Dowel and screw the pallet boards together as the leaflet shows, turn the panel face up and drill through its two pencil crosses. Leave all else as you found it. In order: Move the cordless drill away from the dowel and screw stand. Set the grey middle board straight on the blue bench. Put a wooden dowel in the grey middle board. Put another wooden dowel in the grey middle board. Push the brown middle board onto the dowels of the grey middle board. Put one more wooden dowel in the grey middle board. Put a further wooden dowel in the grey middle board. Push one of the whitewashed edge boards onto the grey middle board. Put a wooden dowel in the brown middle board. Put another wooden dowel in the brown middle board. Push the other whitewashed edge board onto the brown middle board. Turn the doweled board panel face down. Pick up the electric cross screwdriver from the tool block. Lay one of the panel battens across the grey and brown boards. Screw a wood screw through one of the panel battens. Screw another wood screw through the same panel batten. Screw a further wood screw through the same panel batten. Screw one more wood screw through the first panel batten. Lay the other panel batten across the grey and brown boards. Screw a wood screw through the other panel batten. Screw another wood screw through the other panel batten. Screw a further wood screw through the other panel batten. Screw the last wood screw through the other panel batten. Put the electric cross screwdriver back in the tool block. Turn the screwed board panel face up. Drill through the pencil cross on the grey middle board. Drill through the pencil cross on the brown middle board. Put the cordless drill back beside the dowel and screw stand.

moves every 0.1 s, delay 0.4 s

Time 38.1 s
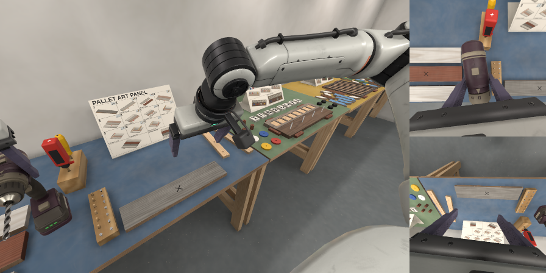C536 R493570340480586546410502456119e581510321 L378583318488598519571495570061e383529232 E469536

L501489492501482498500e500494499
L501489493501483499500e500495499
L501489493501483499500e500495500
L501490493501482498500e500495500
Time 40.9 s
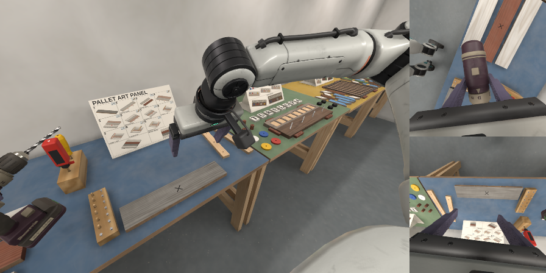C536 R493570340480586546410502456119e581510321 L377578305493600501406494535061e383526231 E469536

L500494499501482498500e500499498
L500494499501483497500e500499499
L501494500501483497500e500500498
L500494500501482497500e500499499
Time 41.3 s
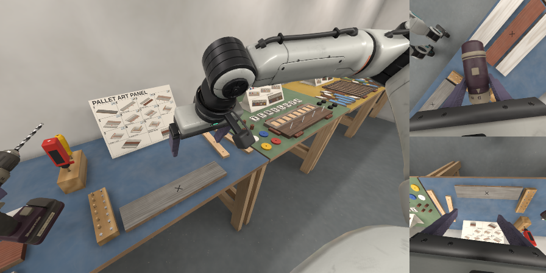C536 R493570340480586546410502456119e581510321 L377578305497600501400497507061e383526230 E469536

L500495499501482497500e499498498
L500495499500483497500e500498497
L500494500500483496500e501499498
L500494500500482496500e501499499
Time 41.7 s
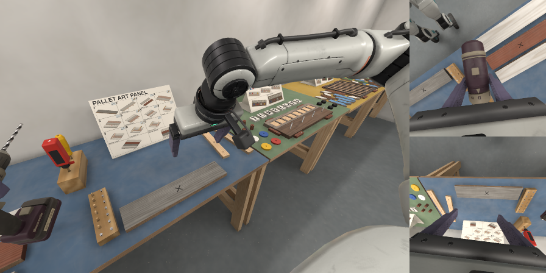C536 R493570340480586546410502456119e581510322 L376578305501600502402501483061e383527230 E469536

L500494500501482497500e499500498
L500493499501483497500e498501497
L500493499500483496500e500498498
L500494499499483495500e501498499
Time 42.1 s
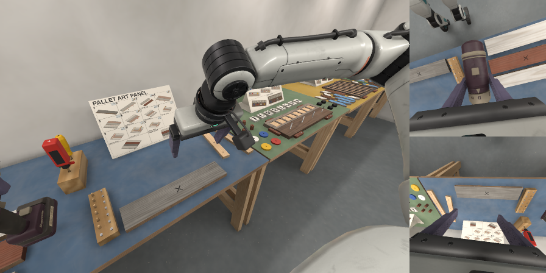C536 R493571340480586546410502456119e581510322 L376579305505600503410506456061e382527230 E469536

L500494500500483496500e499499499
L501494500500482496500e499498498
L500494499499482496500e500499498
L500494500499483496500e500500499
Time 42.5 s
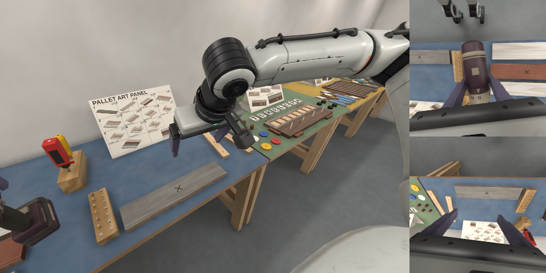C536 R493570340480586546410502456119e581510322 L375579305510599505429511430061e382527229 E469536

L500493500500483496500e499498497
L500494499499484496500e500498498
L499494499499490498500e500500501
L501493500e500499500
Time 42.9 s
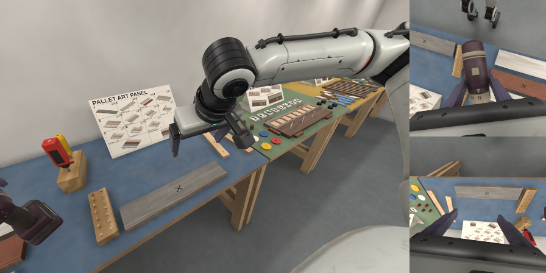C536 R493570340480586546410502456119e581510322 L375579305515599506452513413061e382528229 E469536

Le500498498
L501494499501500499500
hold
L501493500501499499500
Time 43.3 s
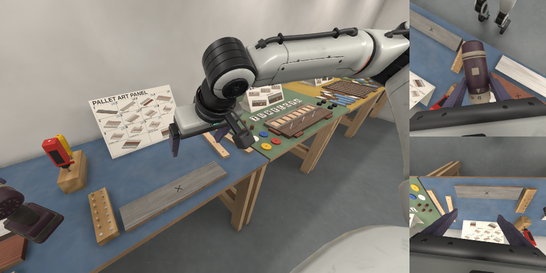C536 R493570340480586546410502456119e581510321 L374579305516598508470512405061e382529229 E469536

L501493499500492498500
L500494499499485496500
L499494499498483496500
L499494499498483496500
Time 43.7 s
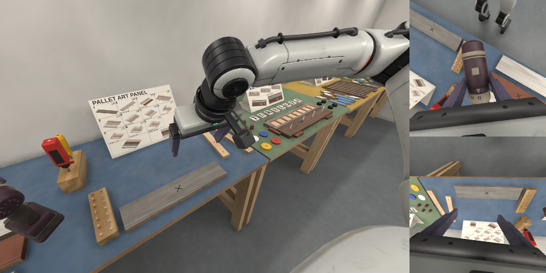C536 R493570340480586546410502456119e581510321 L374579305517598508470513405061e381528228 E469536

L500494500499483496500
L500494499499482496500e498497496
L500494499498482496500e499496498
L499493499497483497500e501497498
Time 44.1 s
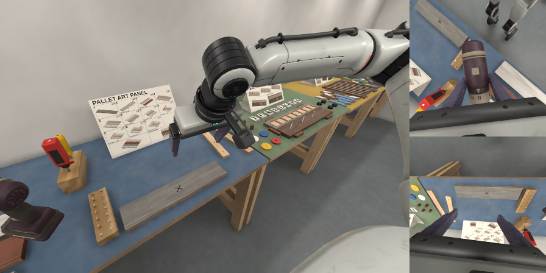C536 R493570340480586546410502456119e581510322 L374579305519598509493511401061e381529228 E469536

L499493499498483497500e499498500
L499493499498483497500e499499498
L499493499498483497500e499498498
L499494499498484497500e500497498
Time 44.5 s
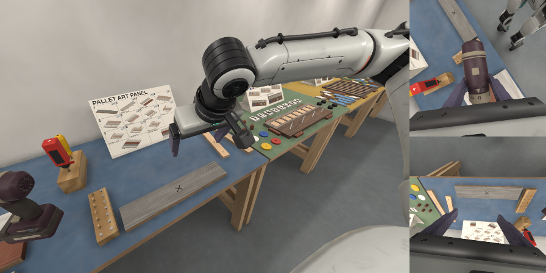C536 R493570340480586546410502456119e581510322 L373579306521597511521507402061e381529227 E469536

L500494499499490498500e500497498
hold
hold
hold
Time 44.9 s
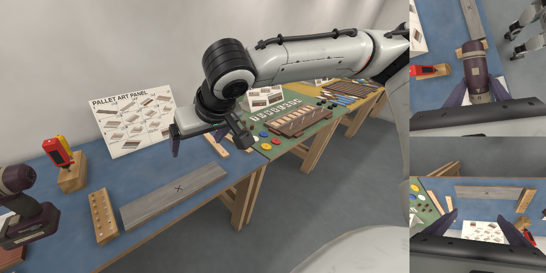C536 R493571340480586546410502456119e581510322 L372579305521597512547501411061e381529227 E469536

hold
hold
L501493499
L502492499
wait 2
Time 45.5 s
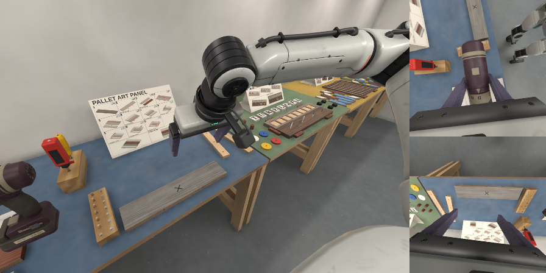C536 R493570340480586546410502456119e581510321 L372579305521597512551500414061e381528227 E469536

hold
B500500501
B501500505
B503500514
L500494499500499499500 B506500524
L499494498 B509500533
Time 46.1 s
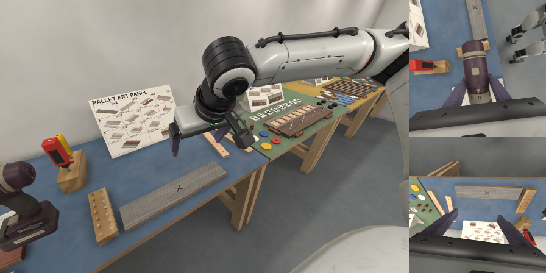C536 R493570340480586546410502456119e581510321 L373578305521597512551500414061e381528227 E469536

L500494498 B511501542
R500499499 L500494498 B512501551
B514501558
R500499499 L500494498 B516501564
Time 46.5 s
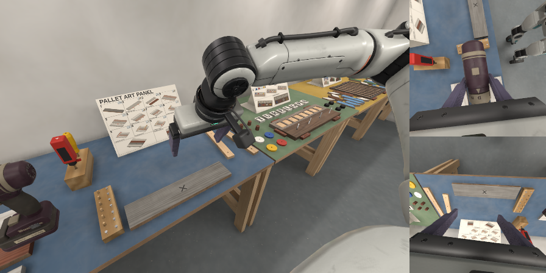C536 R493570340480586546410502456119e580510322 L372578305521597512552499414061e380528227 E469536

B517501569
R500500499 L501494499 B518501573
B519501576
L501493498 B519501578
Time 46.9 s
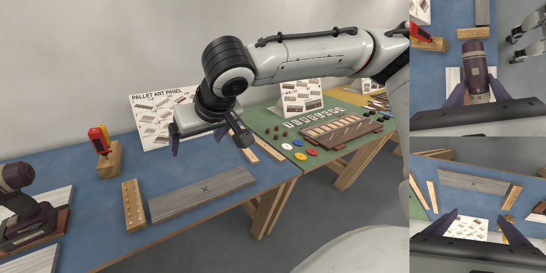C536 R492570340480586546410502456119e580509322 L372578305521597512552499415061e380528227 E469536

B519501578
B519502577
B518502576
B517501572
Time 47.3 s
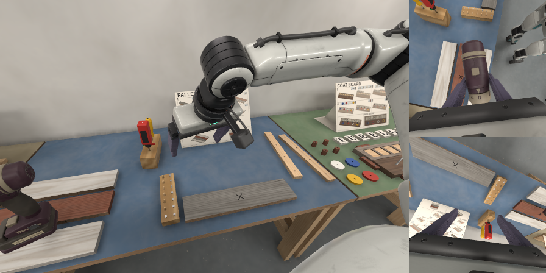C536 R492570340480586546410502456119e576509325 L372578305521597512552499415061e379528223 E469536

B517501567
B516501562
B513501555
B511500547
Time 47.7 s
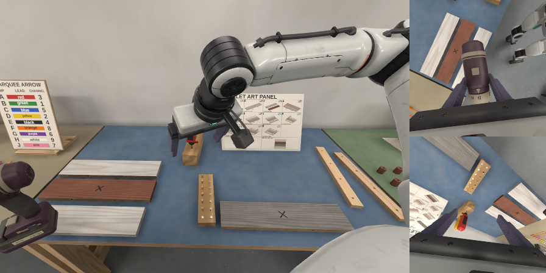C536 R492570340480587546410502457119e580509321 L372578305521597512552499415061e380528226 E469536

L502493499 B510500539
R503499500 B508500530
L502494501 B505500521
R502499499 B502500511
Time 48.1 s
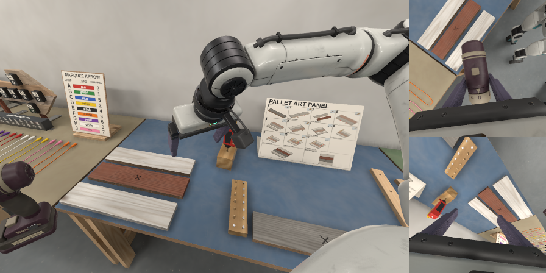C536 R492570340480587546410502457119e580509321 L372579305521597512552499415062e381528226 E469536

R503499498 L503493500 B501500501
B504500490
B509500479
B515500469
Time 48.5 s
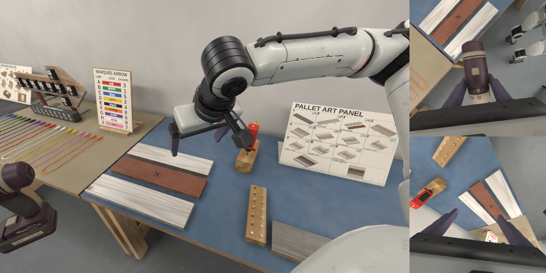C536 R493570340480587546410502457119e580509322 L372579305521597512552499415062e381528226 E469536

R501500501 L501494501 B519499460
R502500500 B523499452
B526499444
R502500500 L502493500501501499500 B529498437
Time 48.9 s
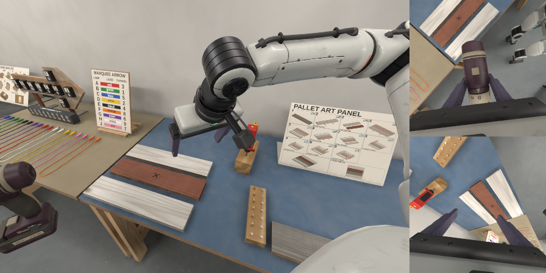C535 R493570340480586546410502457119e581510322 L373578305521597512552499415062e381528227 E469536

B532498431
L502494501 B534498427
R502499500 B535498424
B536497422
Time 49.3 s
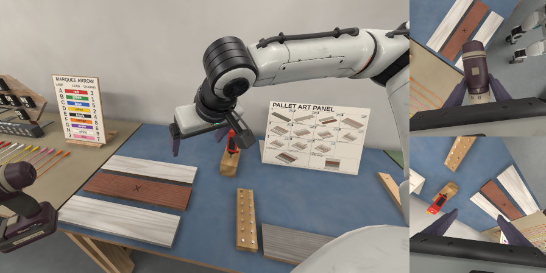C536 R493570340480586546410502456119e581510322 L373578306521597512552499415062e381528227 E469536

R502499499 L502493499 B536497422
B535497424
B533498427
B531498431
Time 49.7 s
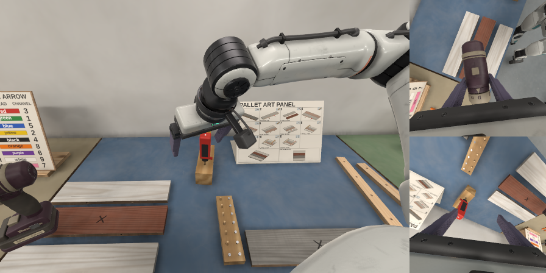C536 R493570340480586546410502456119e581510321 L373579306522597512551499414061e381528228 E469536

B529498437
L501493498 B526499443
R501499499 B523499451
L500493497 B519499460
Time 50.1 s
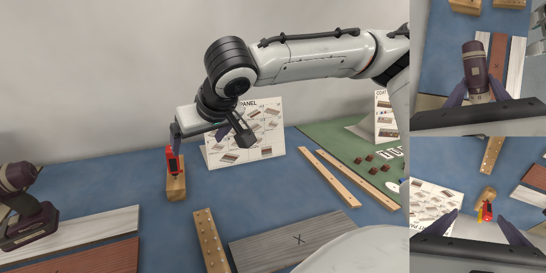C536 R493570340480586546410502456119e581510321 L373579306522597512551499414061e381528227 E469536

L500493497501499500500 B514499469
B509500479
R500499498 B505500490
L500493497
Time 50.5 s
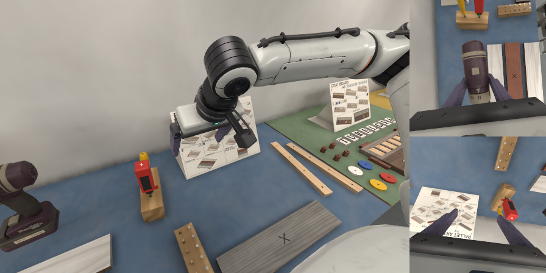C536 R493570340480586546410502456119e583510321 L373579306522597512551499414061e381528230 E469536

hold
hold
hold
hold
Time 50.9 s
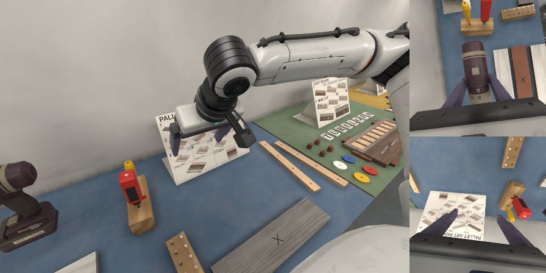C536 R493570340480586546410502456119e581510321 L373578305521597512552499415061e381528227 E469536

hold
hold
L502511504501501500500
L502527508
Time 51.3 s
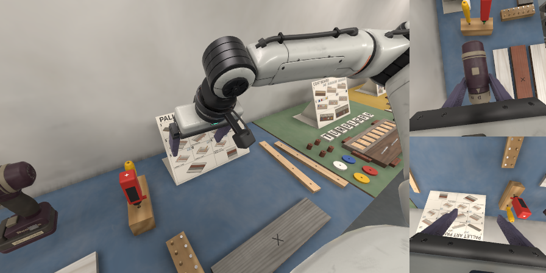C536 R493570340480586546410502457119e581510322 L373578305521597512552499415061e380528227 E469536

L502531505500501500500
L501523502
L501514499
L501509499
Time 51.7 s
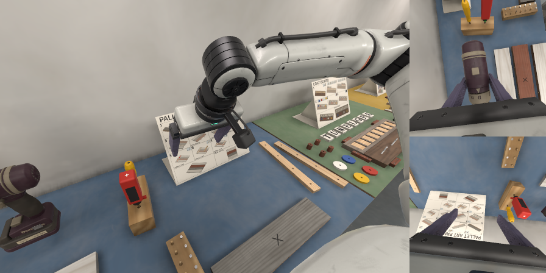C536 R493570340480586546410502456119e580510322 L373583307520597513551500414061e380529227 E469536

L501505499
L501501499
L501498499
L502504500500500501538
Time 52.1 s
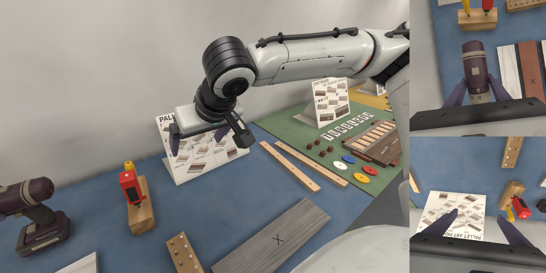C536 R493570340480586546410502456119e581510322 L373596308520597512551500414061e380536228 E469536

hold
hold
hold
hold
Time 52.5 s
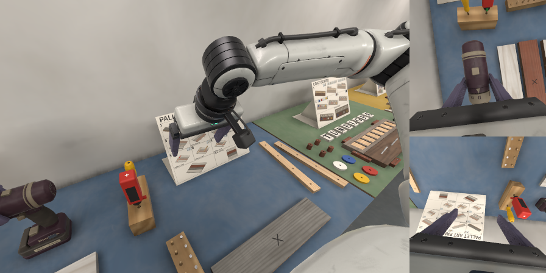C536 R493570340480586546410502456119e581510322 L373598308520597512551500414061e380537228 E469536

hold
hold
hold
hold
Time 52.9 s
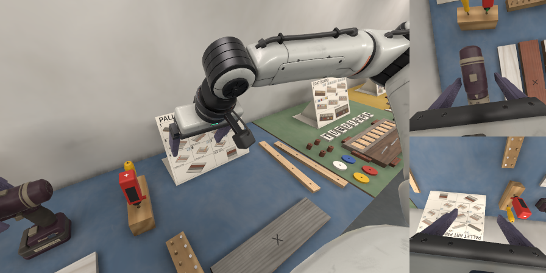C536 R493570340480586546410502456119e580510322 L373598308520597512551501414099e380537228 E469536

hold
L499499499
L498494499
L498488499
L497479498
L494471497e501483501
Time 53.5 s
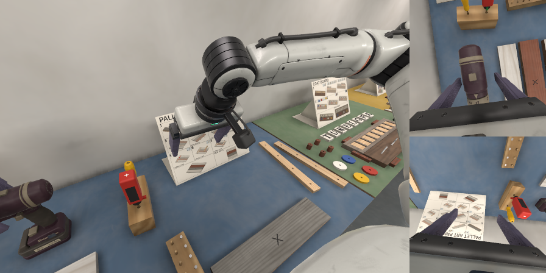C536 R493570340480586546410502456119e580510322 L373599308519597512551500414099e380538228 E469536

L493465496
L494461496
L493457496
L493456496
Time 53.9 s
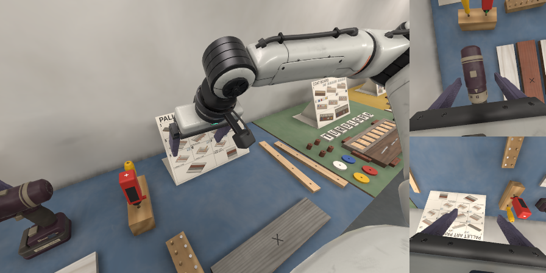C536 R493570340480586546410502456119e580510322 L372592307519597512551501414099e380535228 E469536

L496472497
L499490499
L500500500
hold
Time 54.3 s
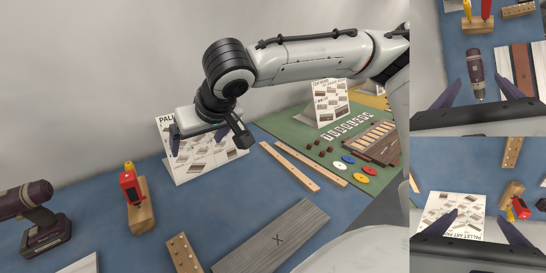C536 R493570340480586546410502456119e580510322 L368574306520597512551501414099e381527229 E469536

hold
hold
hold
hold
L499501500
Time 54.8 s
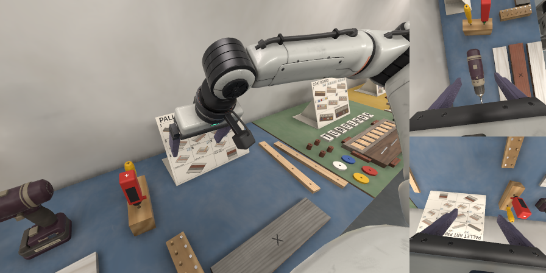C536 R493570340480586546410502456119e580510322 L368569305519597512551500414099e383524230 E469536

L498501501
L499501501
hold
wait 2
E514502
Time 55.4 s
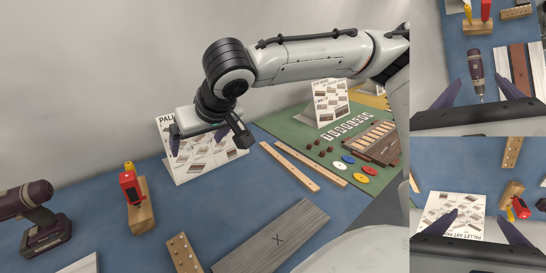C536 R493570340480586546410502456119e580510322 L367570305519597512551501414099e383524231 E469536

E541506
E573510
E595514
E599514
E583512
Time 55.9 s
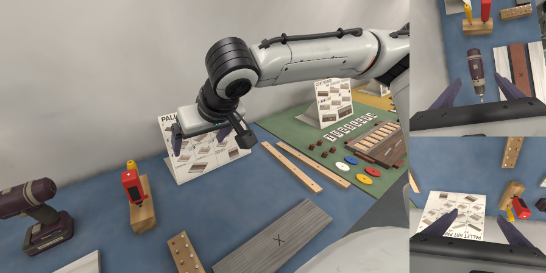C536 R496570340481586547409502459119e583510319 L370570309520597511548500412099e383524234 E470536

E551507
hold
hold
hold
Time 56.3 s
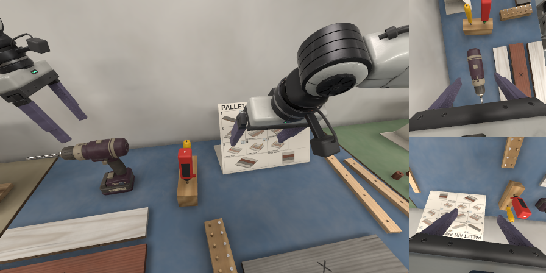C539 R539569333500586550400502497119e611509281 L410569352523597503511500401099e394523278 E493539

hold
hold
hold
B499500498
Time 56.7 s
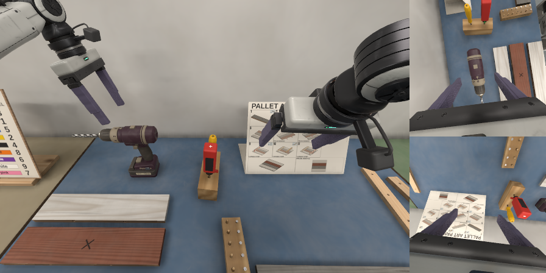C540 R551569327507586550400502510119e617508266 L426568363523597500499500400099e401522291 E500540

B492500489
B482500472
B471501455
R502499497 L503498498 B464502444
B461502440
L500500500 B463502442
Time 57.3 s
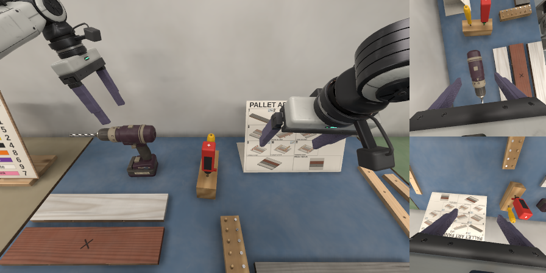C540 R552569327507587550400502510119e617508268 L426569363523597500499500400099e400522290 E500540

B469502451
R500500501 B479501466
L498501501 B490500484
R498501503 L497502502
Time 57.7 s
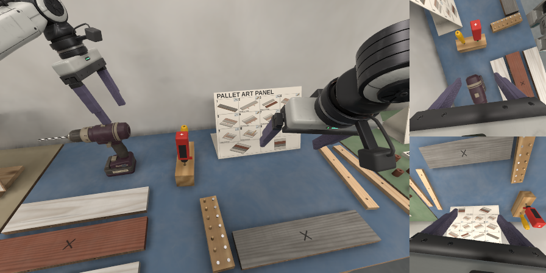C540 R552569327507586550400502510119e616508271 L427568363523597500498500400099e399522291 E500540

hold
hold
L501499499
hold
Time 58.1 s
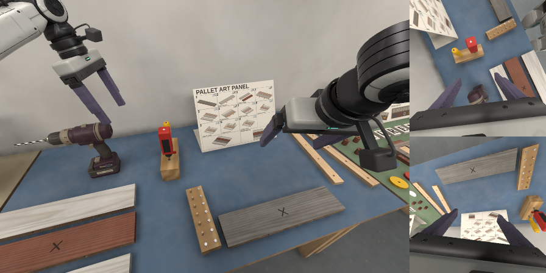C540 R552568327506586550400502509119e617509266 L427568363522597500499501400099e401522292 E500540

hold
R500500500
hold
hold
